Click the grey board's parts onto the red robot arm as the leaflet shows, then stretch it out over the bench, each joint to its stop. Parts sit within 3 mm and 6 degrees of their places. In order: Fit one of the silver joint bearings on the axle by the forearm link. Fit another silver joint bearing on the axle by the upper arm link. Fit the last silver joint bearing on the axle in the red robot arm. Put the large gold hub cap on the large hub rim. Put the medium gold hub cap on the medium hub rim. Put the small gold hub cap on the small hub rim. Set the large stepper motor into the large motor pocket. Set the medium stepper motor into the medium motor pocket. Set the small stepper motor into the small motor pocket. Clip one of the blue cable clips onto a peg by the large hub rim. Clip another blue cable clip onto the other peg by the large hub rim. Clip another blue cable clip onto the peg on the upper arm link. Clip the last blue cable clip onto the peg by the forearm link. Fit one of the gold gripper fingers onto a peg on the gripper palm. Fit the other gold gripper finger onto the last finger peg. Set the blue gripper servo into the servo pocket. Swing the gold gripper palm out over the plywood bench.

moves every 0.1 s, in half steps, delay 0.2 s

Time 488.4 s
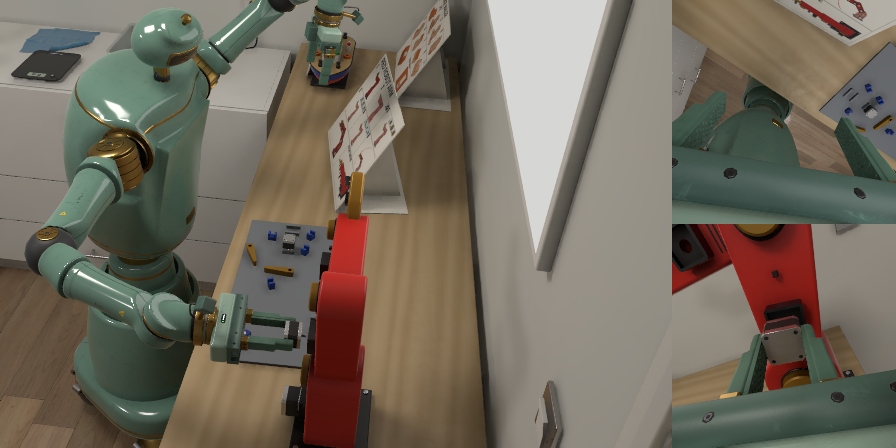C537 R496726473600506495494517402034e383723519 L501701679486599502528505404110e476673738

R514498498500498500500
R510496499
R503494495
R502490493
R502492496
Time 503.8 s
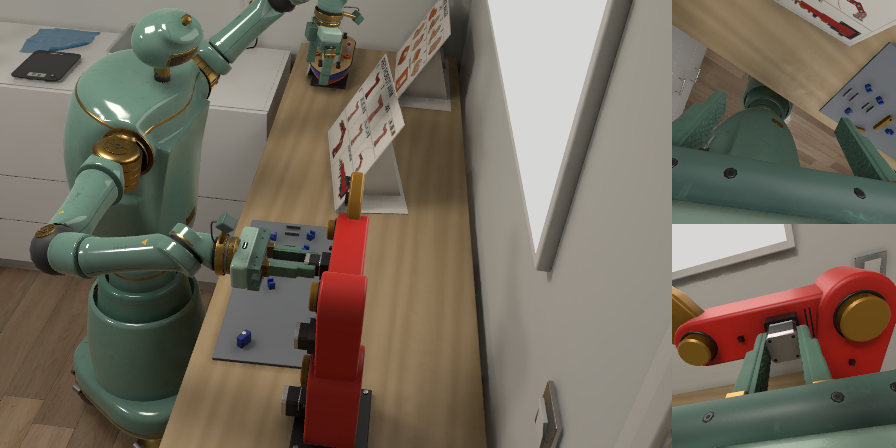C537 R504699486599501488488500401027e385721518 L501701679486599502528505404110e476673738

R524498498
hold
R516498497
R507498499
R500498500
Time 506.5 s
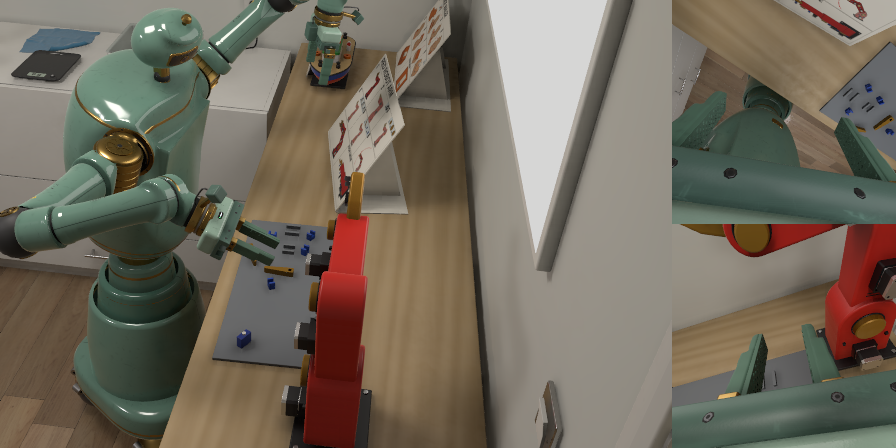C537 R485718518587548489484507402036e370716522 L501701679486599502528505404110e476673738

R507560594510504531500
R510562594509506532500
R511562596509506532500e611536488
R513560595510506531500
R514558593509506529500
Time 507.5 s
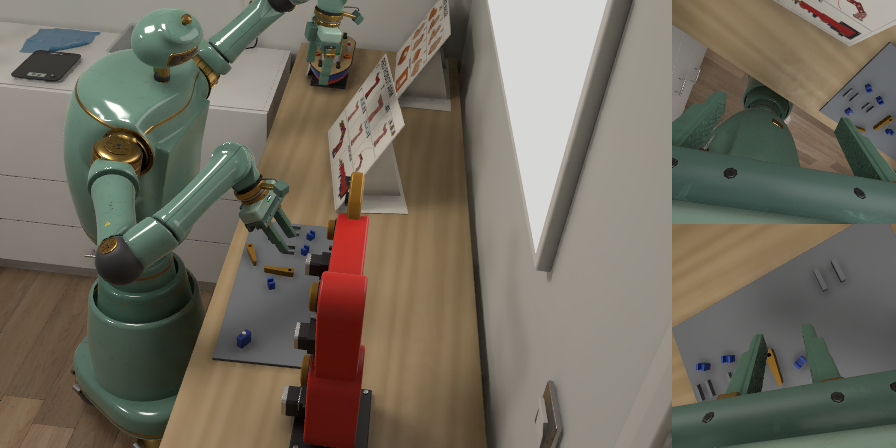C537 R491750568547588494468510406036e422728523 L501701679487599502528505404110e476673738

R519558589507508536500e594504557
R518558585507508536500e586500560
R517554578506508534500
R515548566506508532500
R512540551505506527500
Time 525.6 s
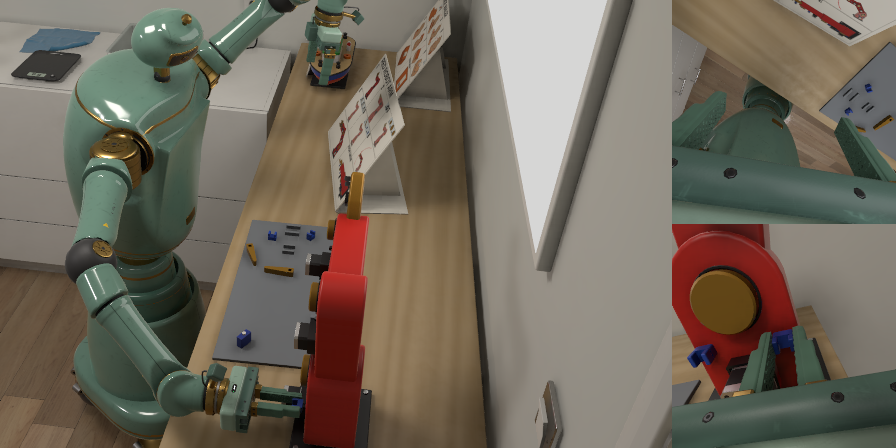C537 R500762466599502489489499401019e400728518 L501701679486599502528505404110e476673738

R511498501
R511498501
R516498500
R523498499
R528498499
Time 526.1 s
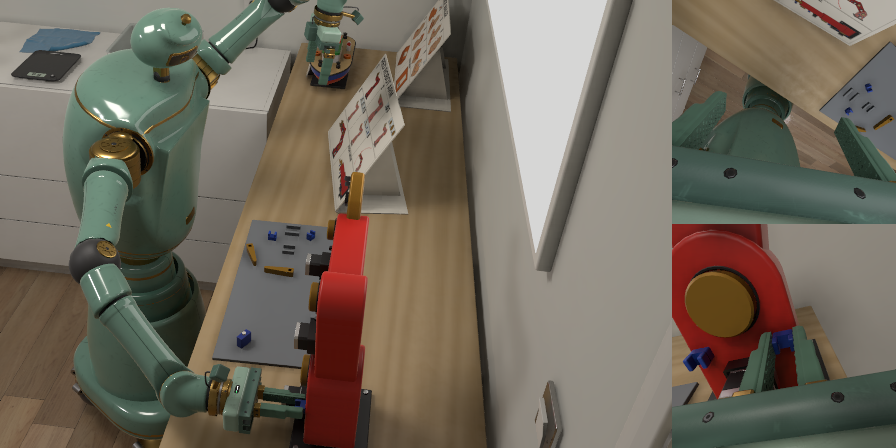C537 R501762465599502489489499401019e402728518 L501701679487599502527505404110e476673738

hold
R523498499
R514498501
R506498500
R500498503
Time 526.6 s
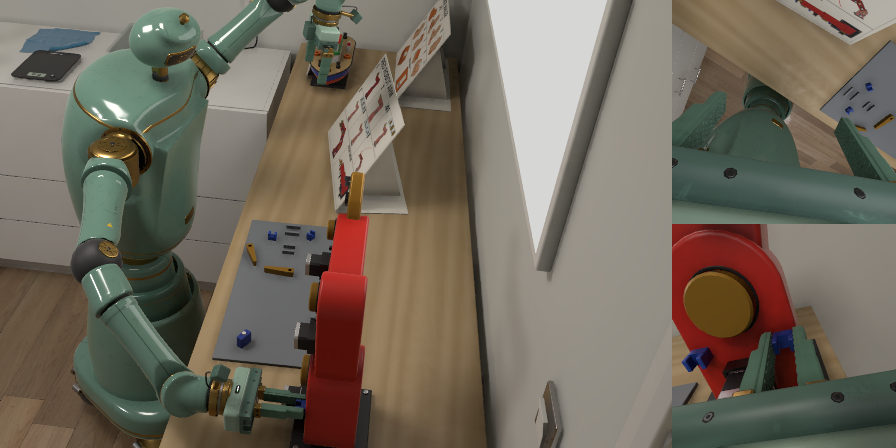C537 R501762465599502489489499401019e402729519 L500701679487599501527505404110e476673738

R495498504
R497498505
hold
hold
R497498505
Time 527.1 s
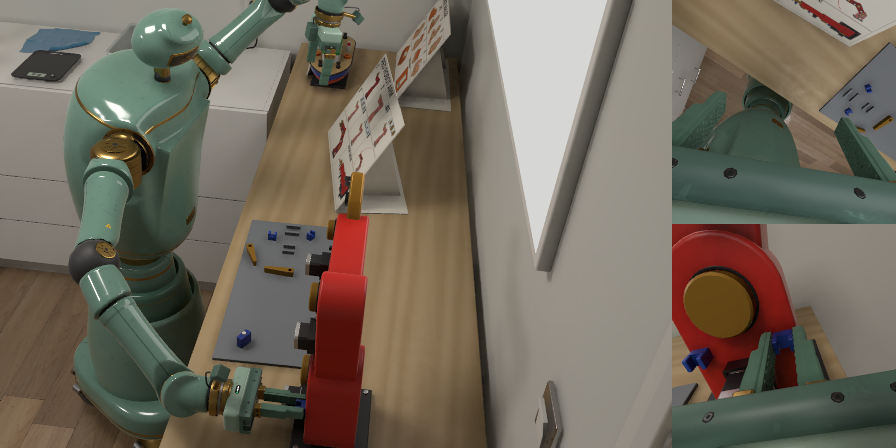C537 R501762465599502489489499401019e401728518 L501701679486599502528505404110e476673738

R494498505
R491498505
hold
hold
R491498505499498498515
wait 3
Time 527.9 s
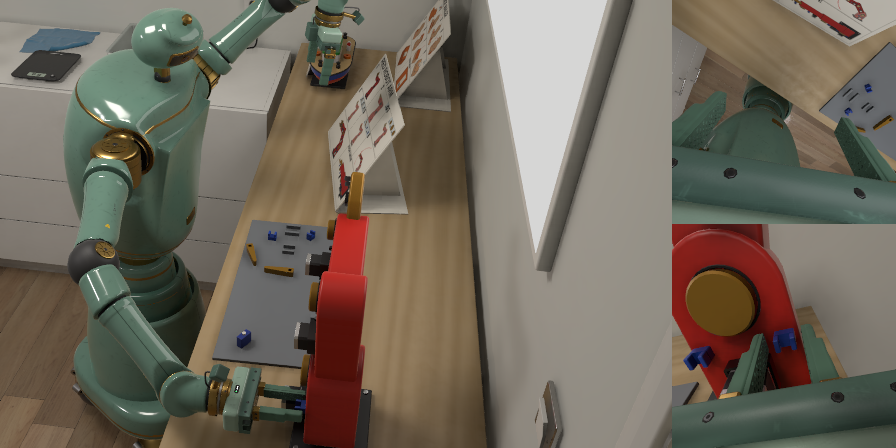C537 R500762466599501489489498401034e400728518 L501701679486599502528505404110e476673738

R489500502501500502500
R466498506
R442494516505498509500
R431496530511496522500
R434490552516494531500
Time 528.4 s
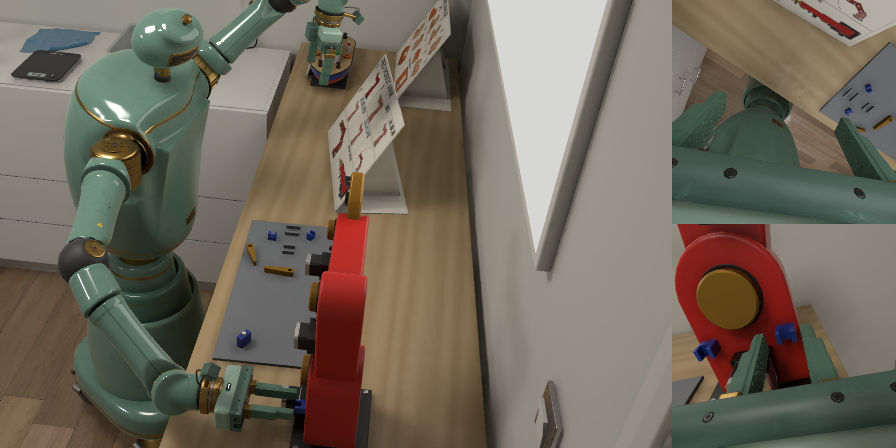C537 R494762467599504489489500401034e392727518 L501701679486599502528505404110e476673738

R446482575517492535500
R464472589516488537500e422474520 Le500500500
R479468598513486536500e451452516
R492470607513484536500
R499470615513484536500
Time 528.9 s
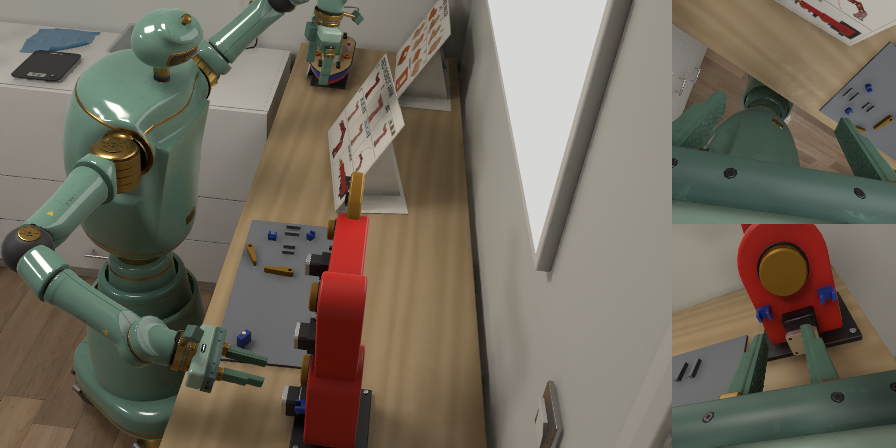C537 R482757486594534499495512401034e369721522 L501701679486599502528505404110e476673738

R505474620510484536500
R511474617509486535500
R516476616507488533500
R515478616505490533500
R518482616503492531500
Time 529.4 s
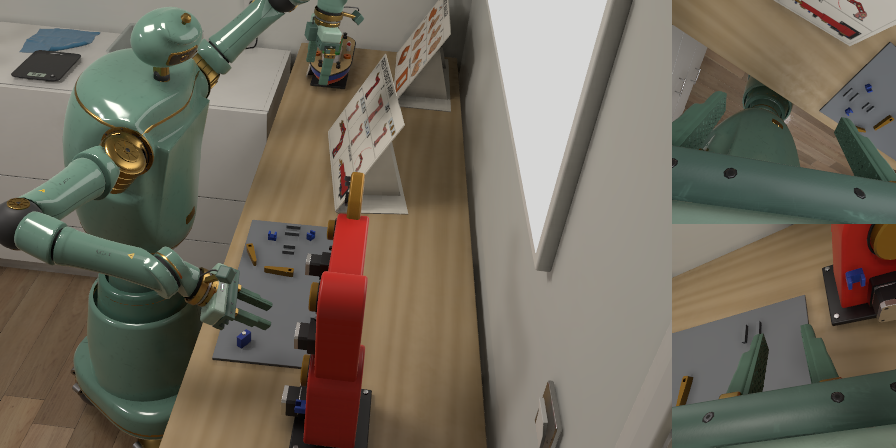C537 R484750516579560513501520402034e369710523 L501701679486599502528505404110e476673738

R520484612502496527500
R520486609501502526500
R522488605501506526500e623620484
R525490603500510524500
R527490608500512524500
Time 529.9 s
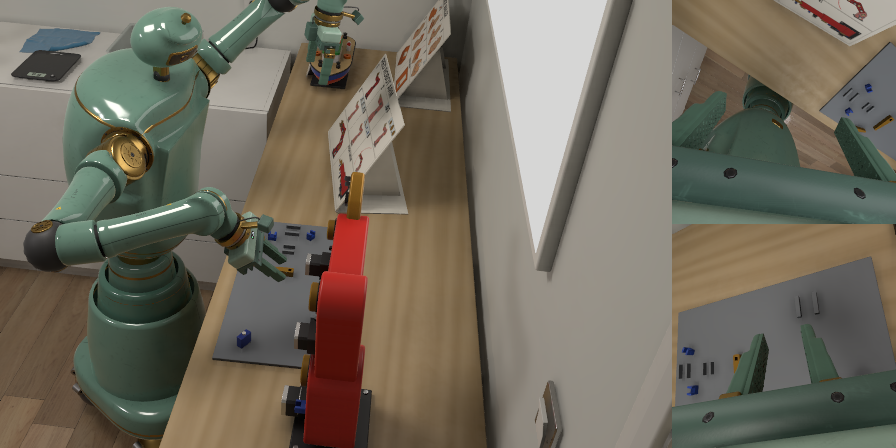C537 R489746545561577516497523403034e389726518 L501701679487599502528505404110e476673738

R526496613500516524500
R526500613498518525500
R526508610498520525500
R526514610498522525500
R523522609498524525500e609458559
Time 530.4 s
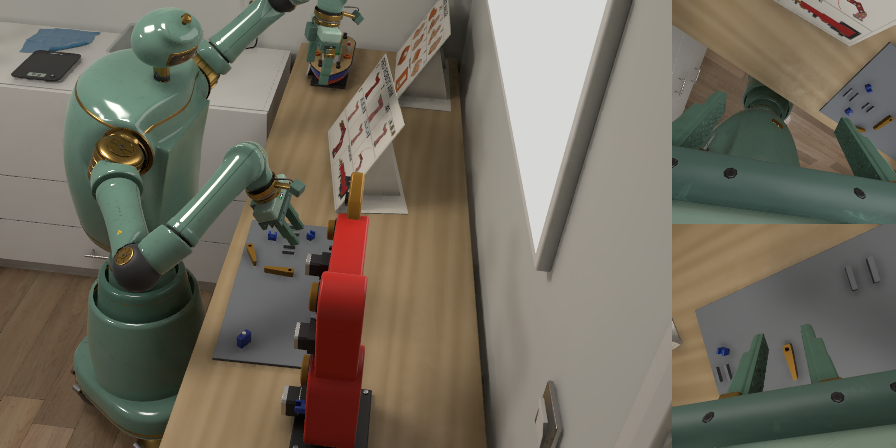C537 R497746574545589507478519404034e427732526 L501701679487599502528505404110e476673738

R519528608501524526500e596452565
R517538602501524526500e585462572
R514550599501524528500e579484577
R512564590502520530500e569508577
R507576581505516530500e554524569
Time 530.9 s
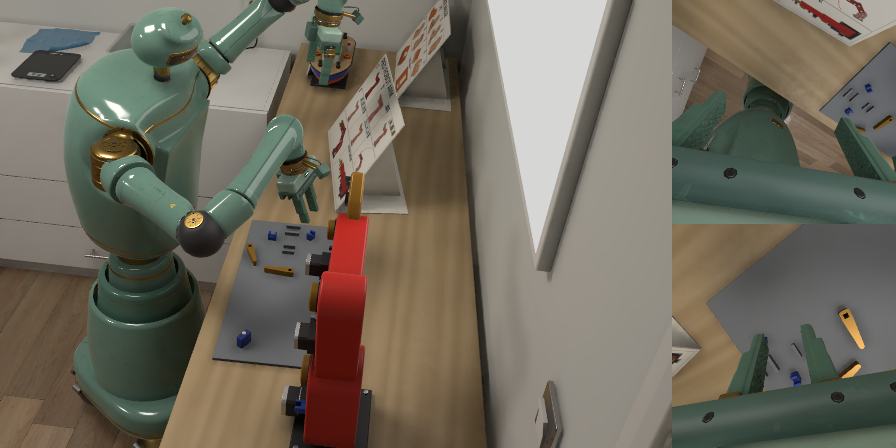C537 R502754601523597498453509412034e452723544 L501701679487599502528505404110e476673738

R500578561505512527500e536528554
R496572538504506523500
R496552520503502516500
R497526508
R498506501
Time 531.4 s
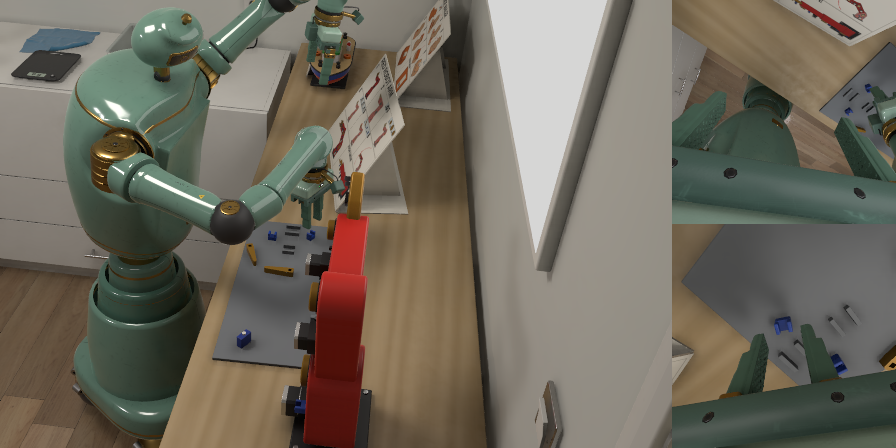C537 R502773615500600498444499417034e461730557 L501701679486599502528505404110e476673738

hold
hold
R499510498501502502494
R500522497
R500528497502500499500
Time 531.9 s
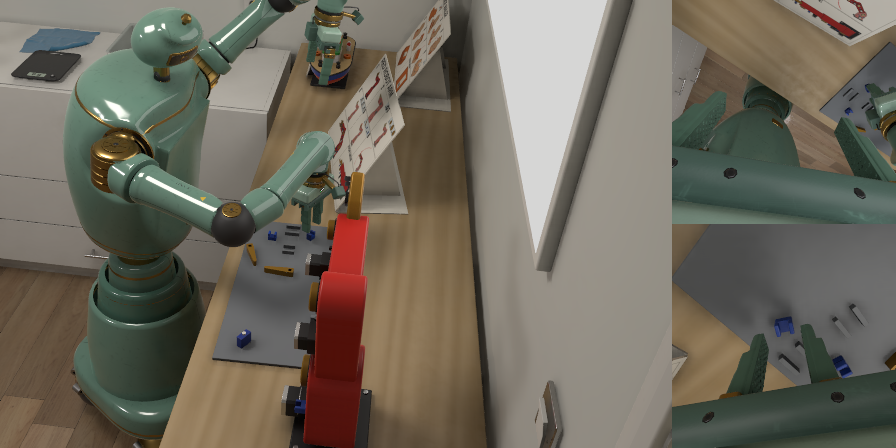C537 R502774615499600499444499417032e461731557 L501701679486599502528505404110e476673738

R499528498
R497524500
R498516501
R500508500
R500502500
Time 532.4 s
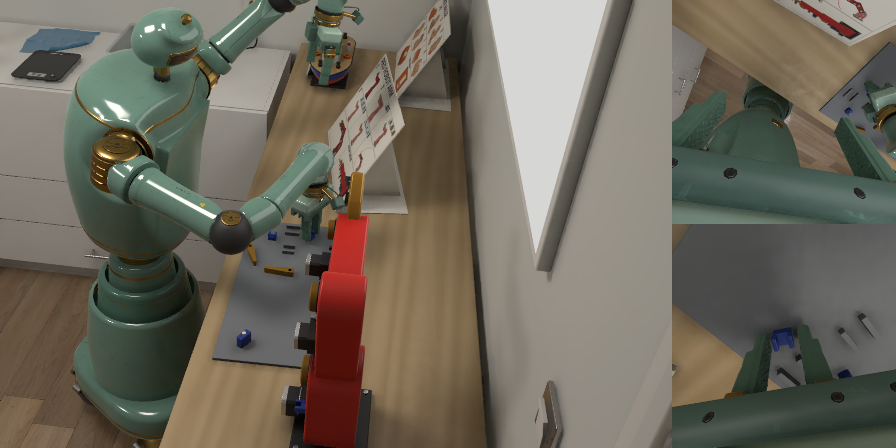C537 R502781615500600500444500417028e460735556 L501701679486599502528505404110e476673738

hold
hold
R498498501500500500472
hold
hold
hold
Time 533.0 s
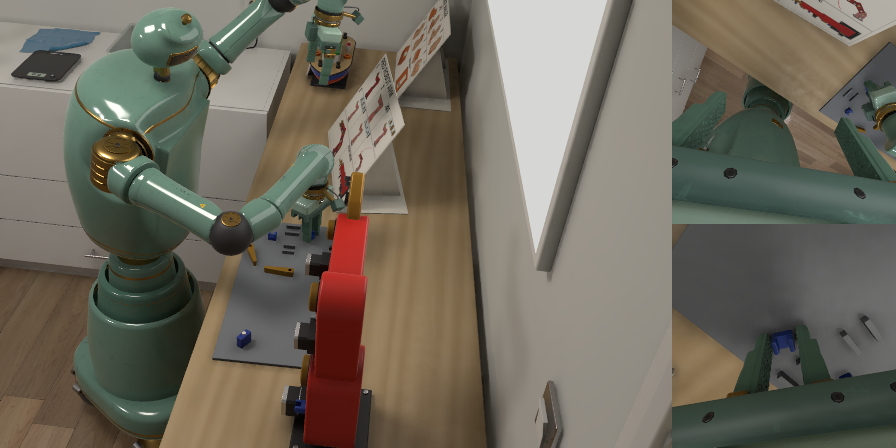C537 R502781615500600500444500417019e460735556 L501701679486599502528505404110e476673738

R498488494500500497500
R497470487499500493500
R494450468498498486500
R491438447496496477500
R488430428495494470500
R486428420494492466500
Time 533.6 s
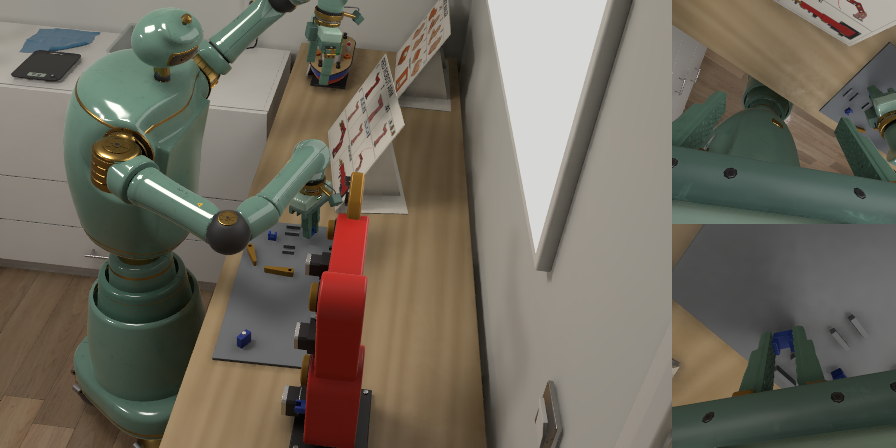C537 R502774610508600499445503417019e456731549 L501701679486599501528505404110e476673738

R486428417493492464500
R487428414493494464500
R485430412493496464500
R487430411493496464500
R487434411491494462500
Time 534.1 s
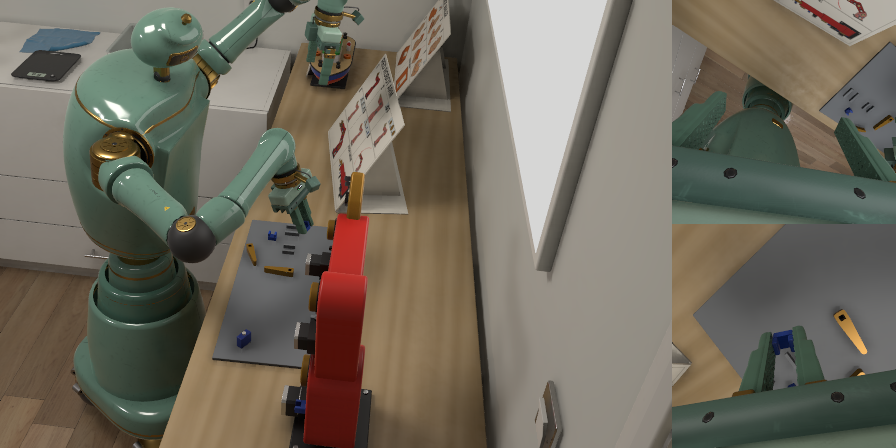C537 R499755589539592496453515413019e437723531 L501701679486599501528505404110e476673738

R485434410491494462500
R486436407491496462500
R486436407491496462500
R486438407490496464500
R487438405490496464500
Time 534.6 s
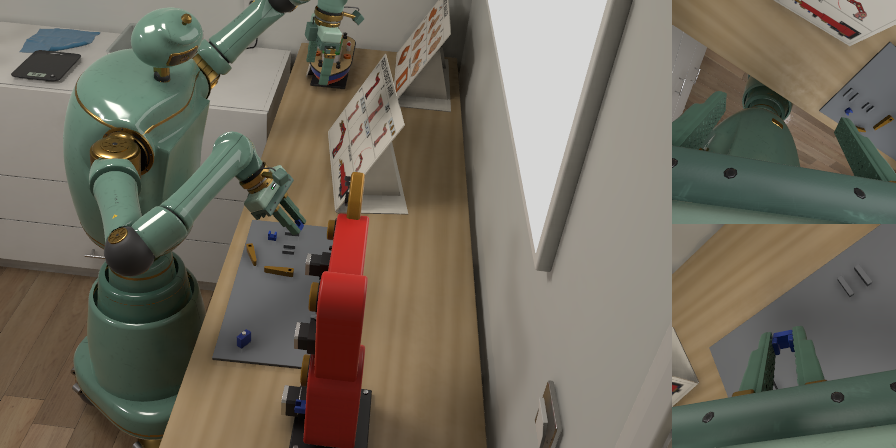C537 R495738565567574492464523410019e408723519 L501701679486599501528505404110e476673738

R489440404490496464500
R487444403493496464500
R486446401493498467500
R485448400493498467500
R486452398491498468500
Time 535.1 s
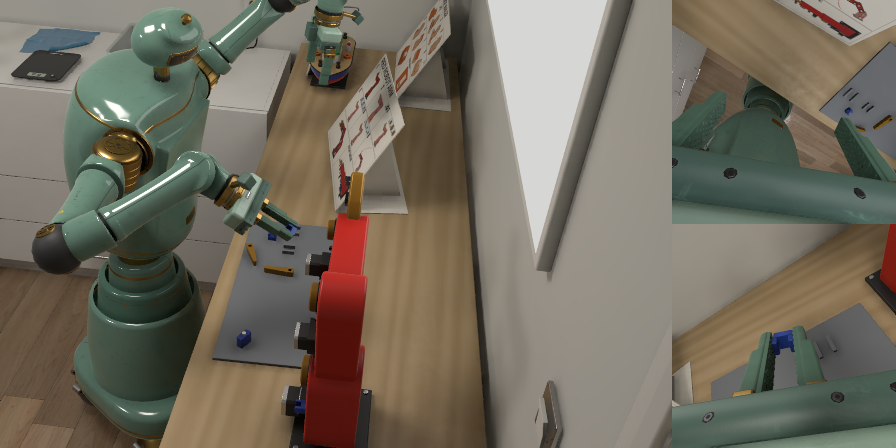C537 R492723539587548490475526407019e378719520 L501701679486599501528505404110e476673738

R489456396492496470500e446496517
R491460394492498472500e465504512
R492464393491498474500
R494470392492500475500
R496478388493500477500
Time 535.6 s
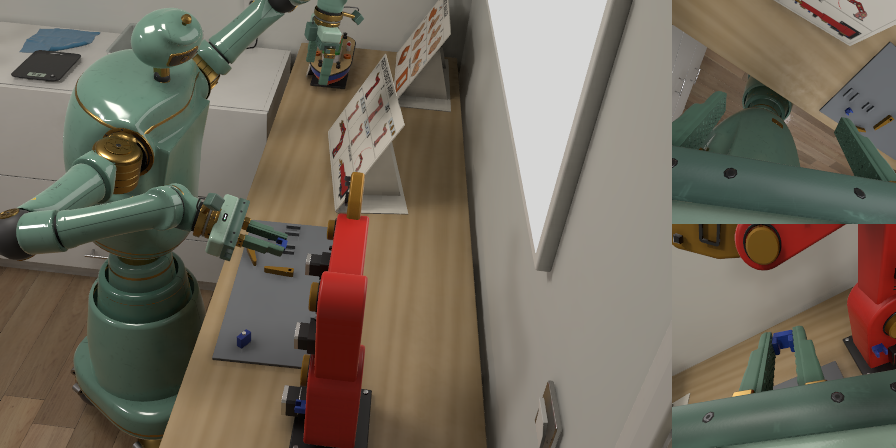C537 R489712512597524490484524404019e366717523 L501701679486599502528505404110e476673738

R501488388494500481500
R508498390493500485500
R520508398494500487500
R535518409494502490500
R546520428493502492500
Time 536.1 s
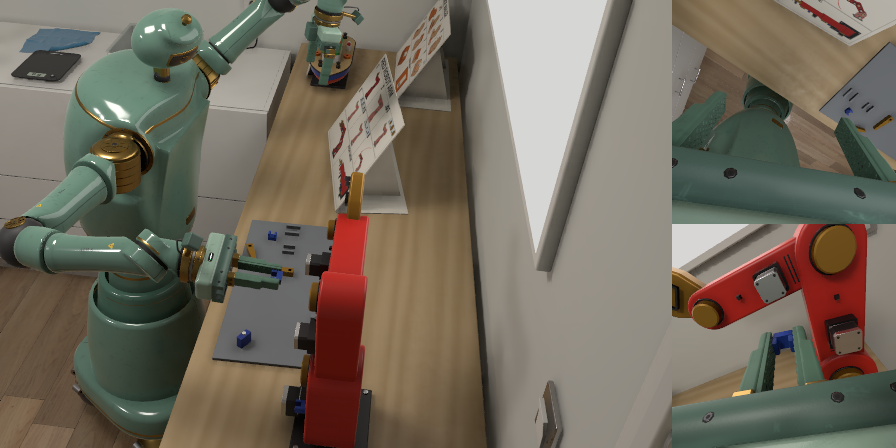C537 R490709483599507490489520403019e374722520 L501701679487599501528505404110e476673738

R552516456
R541510480
R521504497
hold
hold
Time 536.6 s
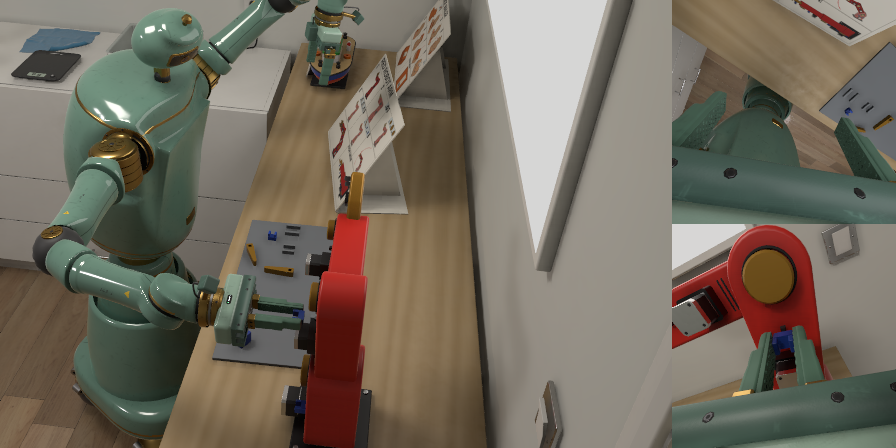C537 R500713469599502489488517402019e388722518 L501701679486599502528505404110e476673738

hold
hold
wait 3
R507498502499500498500
R514496501497500497500
R514498501
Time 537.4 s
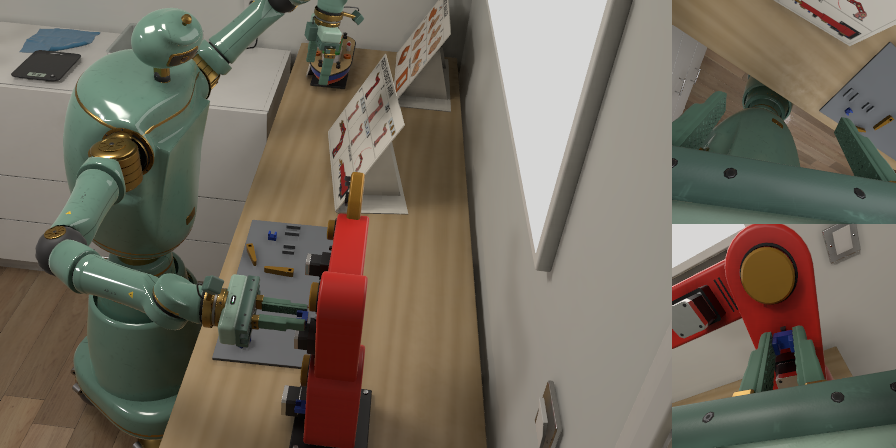C537 R501713469599502489489517402019e388722518 L501701679486599502528505404110e476673738

R510498499
R506498500
R506498500
R507500499
R510500499
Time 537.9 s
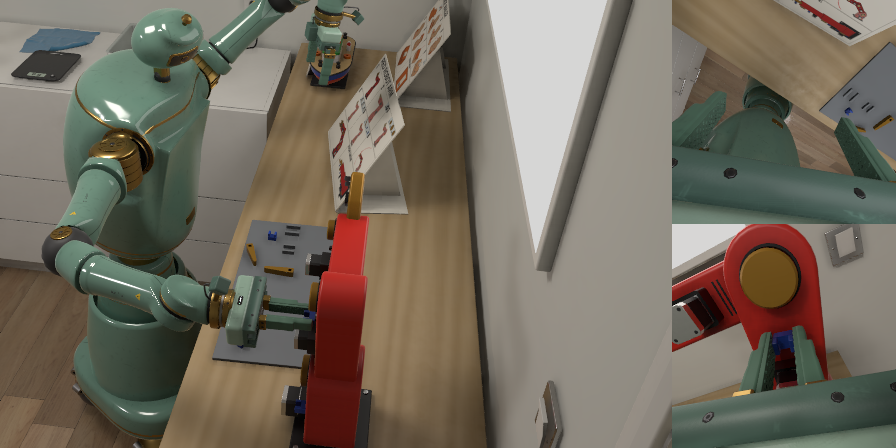C537 R503713469599501489489516402019e391722518 L501701679486599502528505404110e476673738

R511500501
R513498500
R518498500
R526500499
R526500499
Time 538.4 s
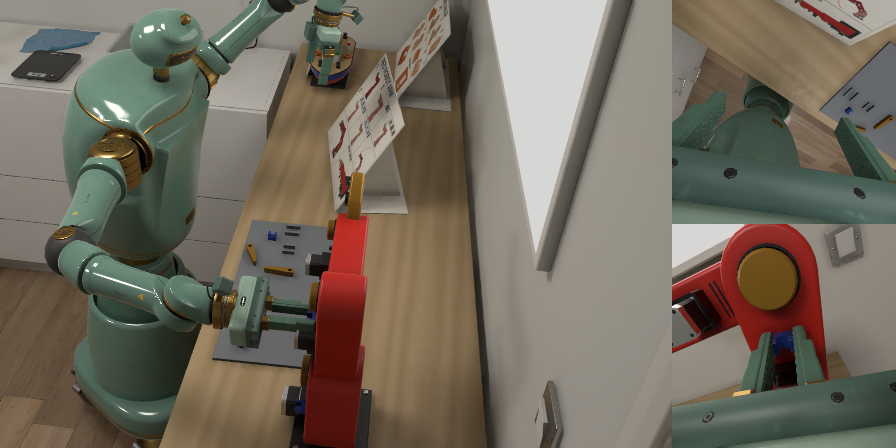C537 R505713469599501489489516402019e392722518 L501701679487599502527505404110e476673738

R521500497
R513500500
R506500500
R498500501
R493500504
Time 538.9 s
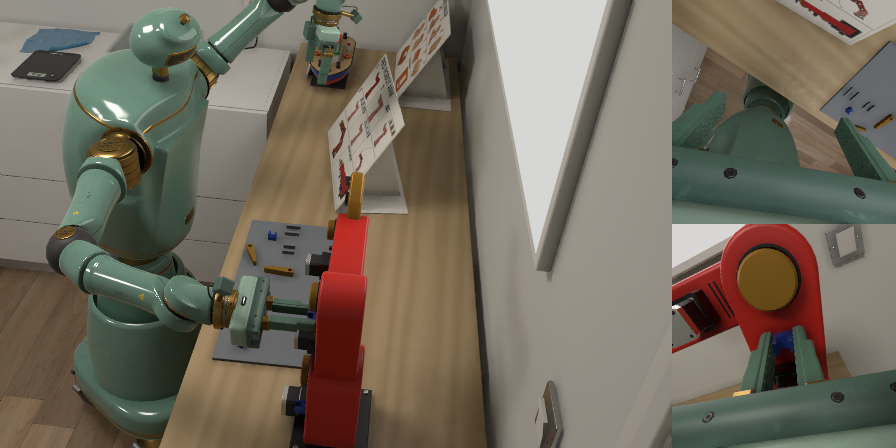C537 R505713469599501489489516402019e392722518 L501701679487599502528505404110e476673738

hold
hold
hold
R495500504500498500510
R494500505500498500509
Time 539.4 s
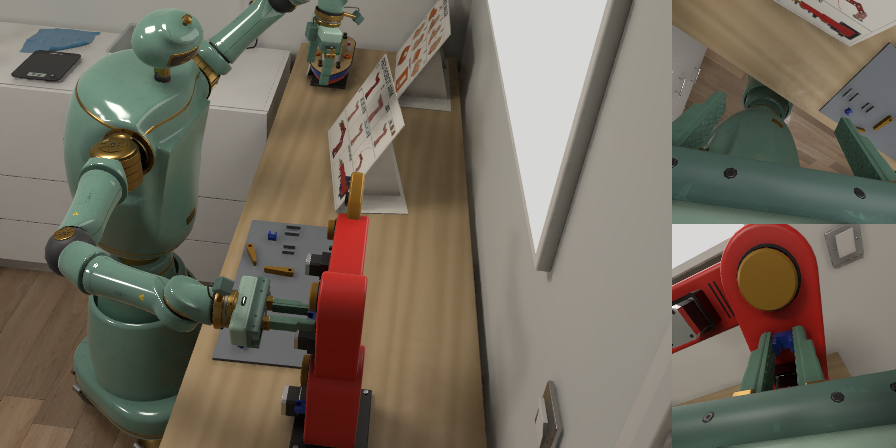C537 R505713469599501489489516402019e392722518 L501701679486599502528505404110e476673738

R494498502500500500500
hold
R487498500
R464498504
R440502520499500508500
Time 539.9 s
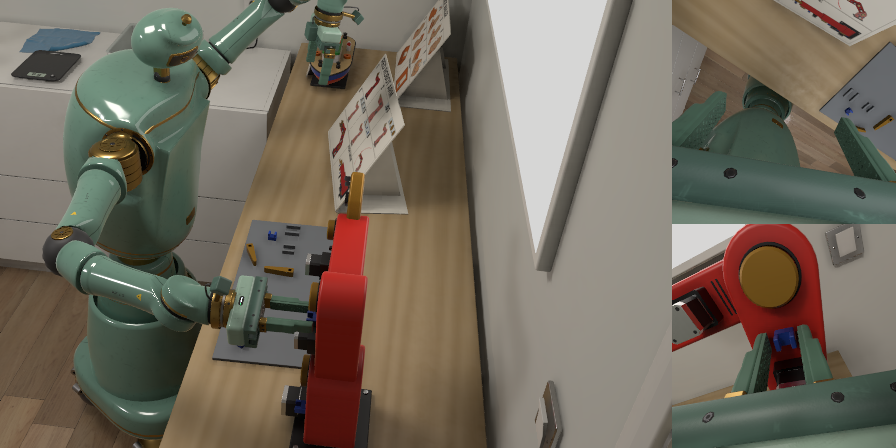C537 R503713470599501489489516402028e390722518 L501701679486599502528505404110e476673738

R427510544501500520500
R432518572501498528500
R446524594500498534500e426496519
R461528605502500536500e442494518
R471530610502500536500
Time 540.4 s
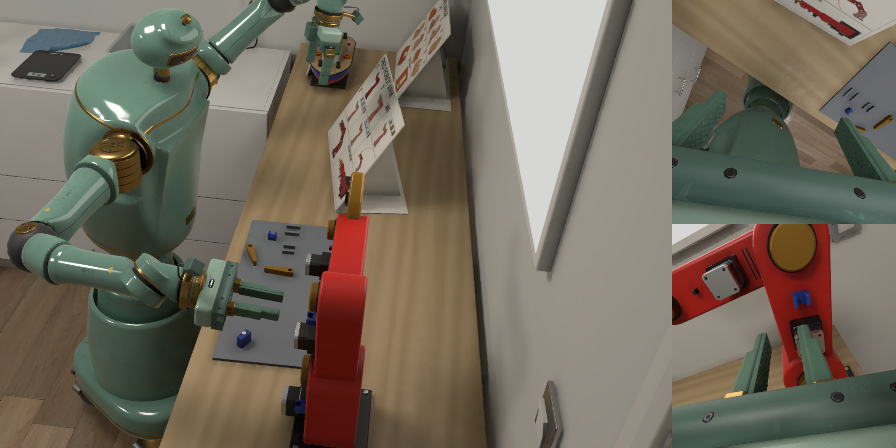C537 R488716483598518489487515402028e371721521 L501701679486599502528505404110e476673738

R477534612501498538500
R482534614501498538500
R486536615504498539500
R487536614504500539500
R489536613501500538500e544504483
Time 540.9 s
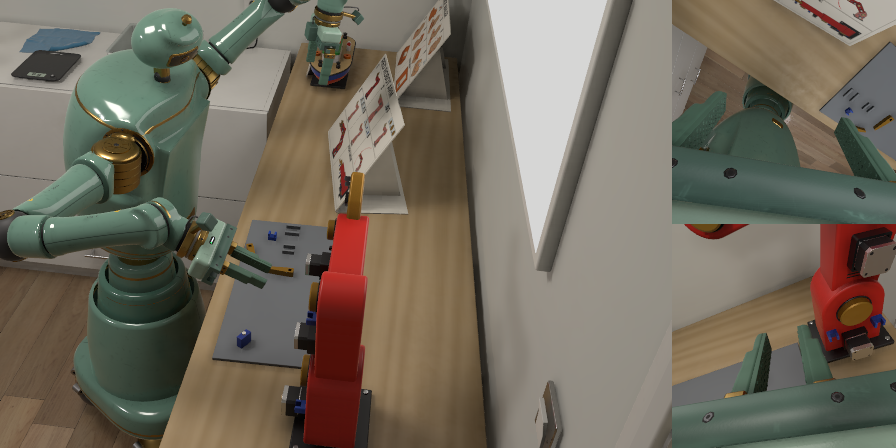C537 R482724512587548490482511402028e364718524 L501701679486599502528505404110e476673738

R490536611501498538500
R492536613503498537500
R492540613504498539500
R494538613503498537500
R496538612504498536500
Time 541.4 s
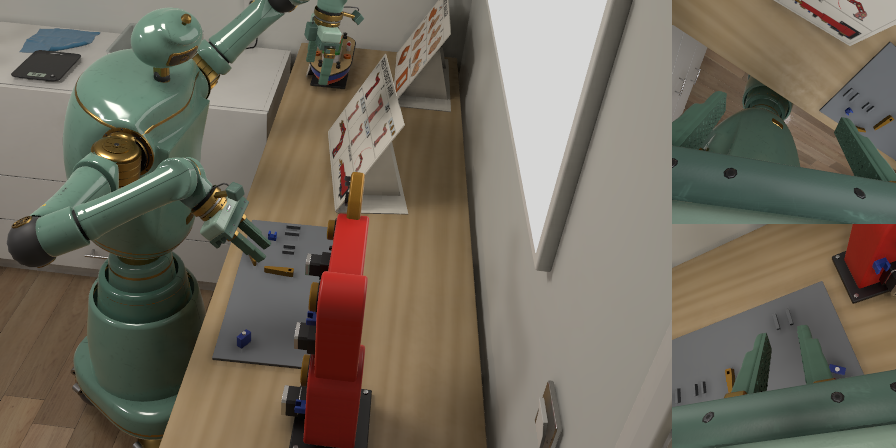C537 R479734541567574492480507402028e380719519 L501701679486599502528505404110e476673738

R496540612504498536500
R496540612504498536500
R499540612503498534500
R497542610502498533500
R498544608503498531500
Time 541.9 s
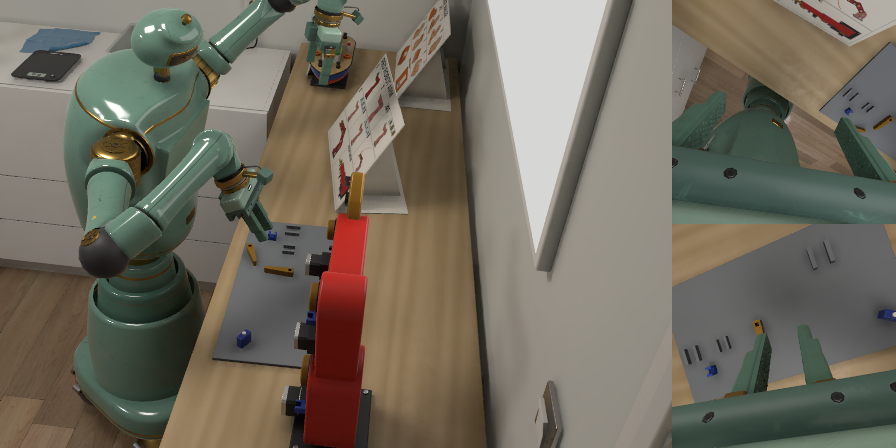C537 R479744569541591495480504402028e414722520 L501701679487599502528505404110e476673738

R499546606504498529500
R501548605504498529500
R501552602505498527500
R500558595504498526500
R501566587504498523500
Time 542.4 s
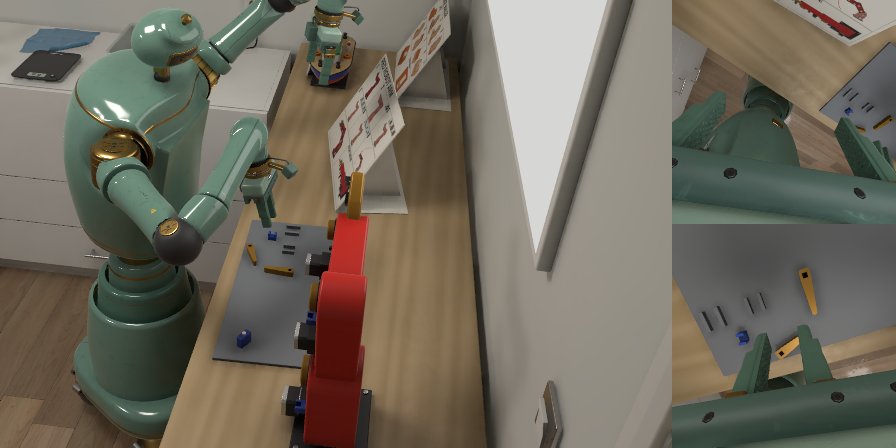C537 R479757597516599497480500402028e443725535 L501701679487599502528505404110e476673738

R502568570503498519500
R501564544503498513500
R500548521504498507500
R499522508
R500504503
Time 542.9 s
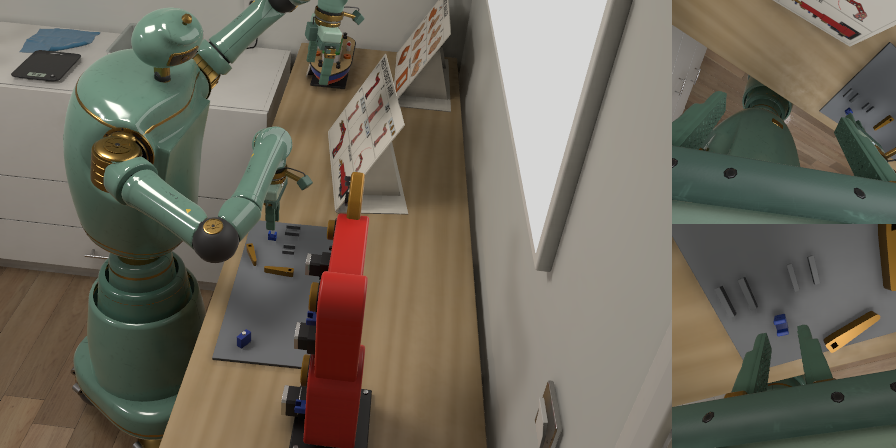C537 R479773613500600499482499402028e454734547 L501701679486599502528505404110e476673738

R500498500500500500500
hold
hold
R499510498500502500494
R499522498
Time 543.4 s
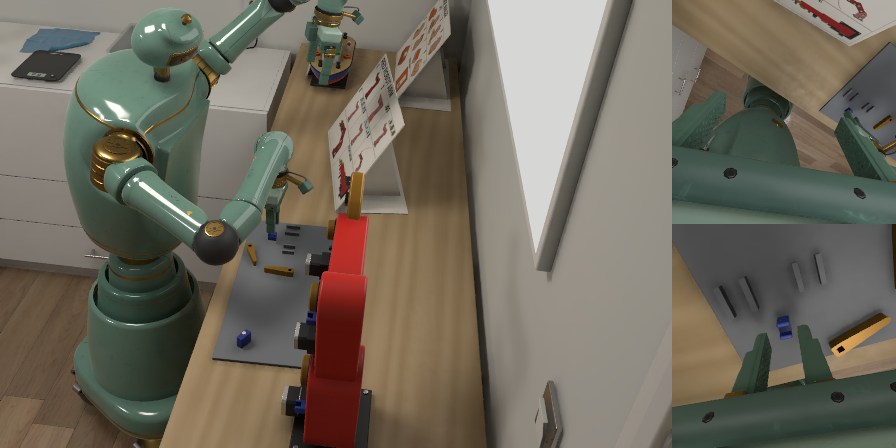C537 R479774613500600499482499402028e454735547 L501701679486599502528505404110e476673738

R499528498
R500526500
R498522501
R498516501
R500508500
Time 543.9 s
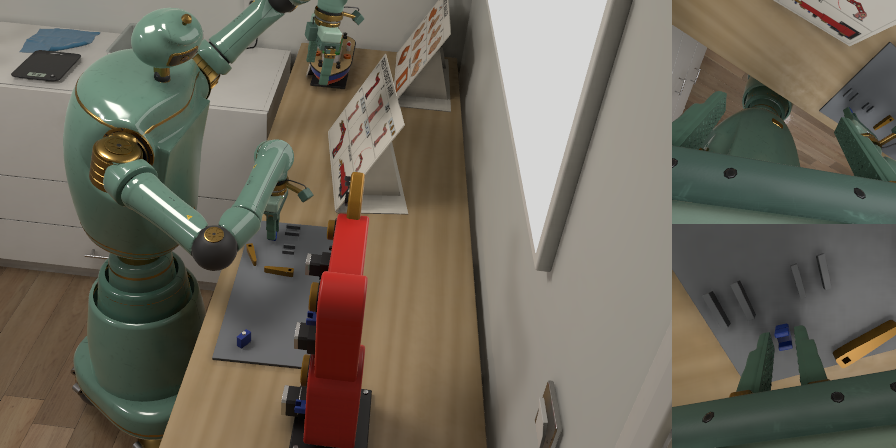C537 R479780613500600499481499402022e453739547 L501701679486599502528505404110e476673738

hold
hold
hold
R497500500500500500478
hold
hold
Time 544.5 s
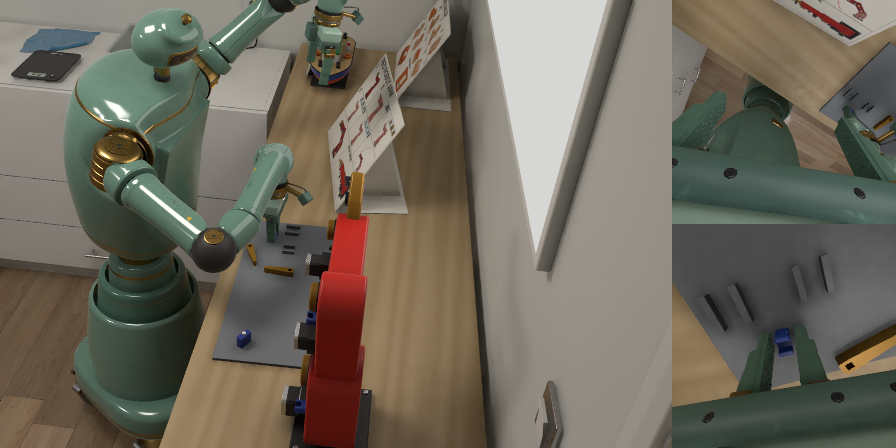C537 R479781613500600499481499402019e452739547 L501701679486599502528505404110e476673738

R500498500
R502486499500500497500
R502468496499500493500
R507446483497500484500
R514430464496498474500
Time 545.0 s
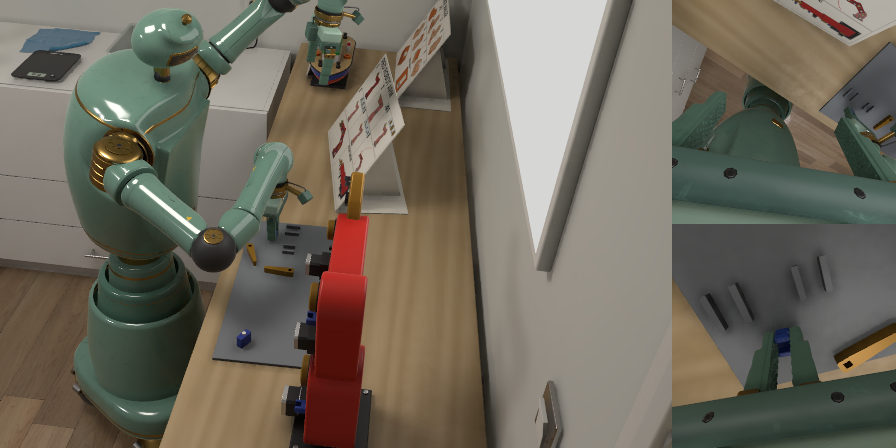C537 R479778612502600499481500402013e452738546 L501701679486599502528505404110e476673738

R518422445497498469500
R519422431497498466500
R519426421494498466500
R519428415494498466500
R518430413495500467500
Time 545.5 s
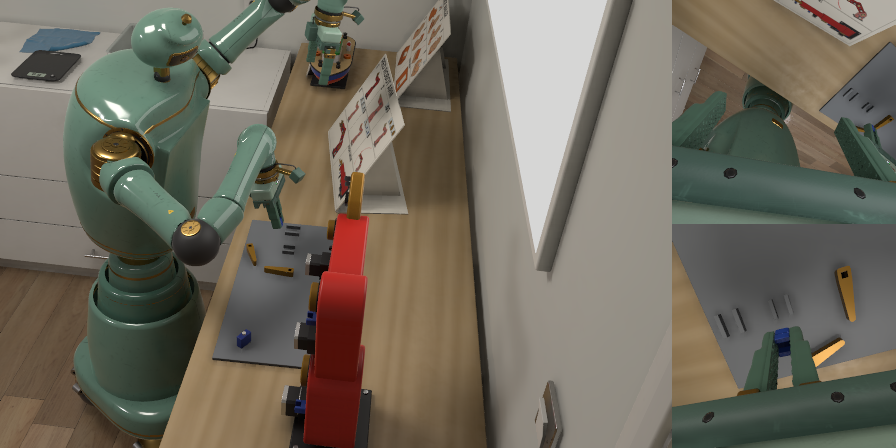C537 R484759597529596496483502401013e442726534 L501701679486599501528505404110e476673738

R516432412495500470500
R515436410495500470500
R514438409495498470500
R513438407495498470500
R514438406495500470500
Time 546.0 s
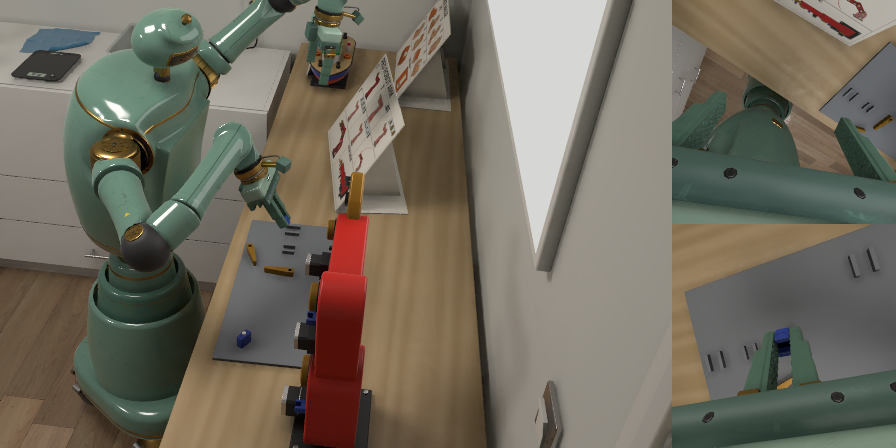C537 R489742574555584494485503401013e419722522 L501701679486599501528505404110e476673738

R514440406495500470500
R513442405495500470500
R513442405495498470500
R513442405494498468500
R513442405494500468500
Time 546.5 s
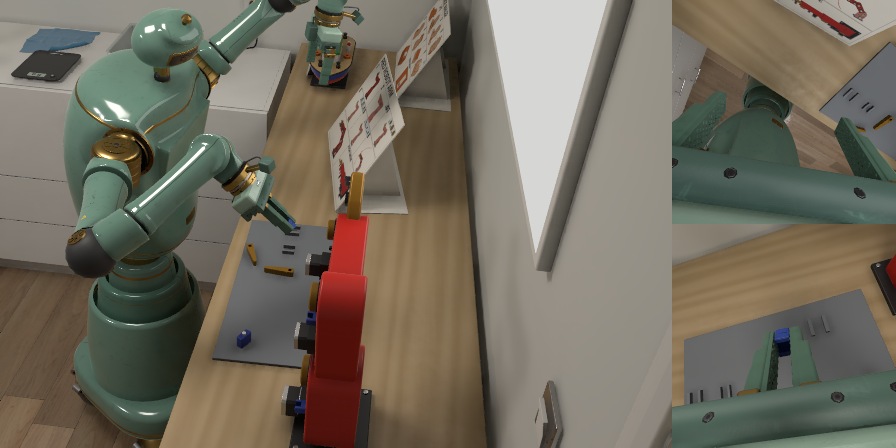C537 R493727549575566492487502401013e397722518 L501701679486599501528505404110e476673738

R511442403494500466500
R514442403496500464500
R516444402494498463500
R517446403494498463500
R518448408496500461500
